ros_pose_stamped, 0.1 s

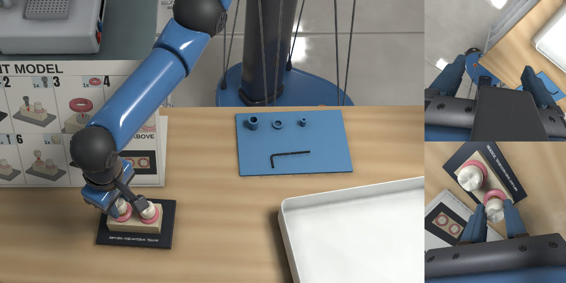R 312 -747 105, 0 0 -100, 43 -90 0, 30. L 638 -2 267, 0 0 -100, 0 -100 0, 94. Base. Camera 758 -809 1039, -42 28 -86, 56 83 -1
right_pose: {position: {x: 0.3120, y: -0.7467, z: 0.1048}, orientation: {x: -0.975, y: -0.223, z: 0.000, w: 0.001}}
right_gripper: {position: 0.0303}
left_pose: {position: {x: 0.6377, y: -0.0017, z: 0.2668}, orientation: {x: -1.000, y: 0.000, z: 0.000, w: 0.000}}
left_gripper: {position: 0.0940}
base: {forward: 0.0000, left: 0.0000, turn_left: 0.000}

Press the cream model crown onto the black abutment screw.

right_pose: {position: {x: 0.3123, y: -0.7469, z: 0.0998}, orientation: {x: -0.975, y: -0.223, z: 0.000, w: 0.001}}
right_gripper: {position: 0.0000}
left_pose: {position: {x: 0.6379, y: -0.0017, z: 0.2668}, orientation: {x: -1.000, y: 0.000, z: 0.000, w: 0.000}}
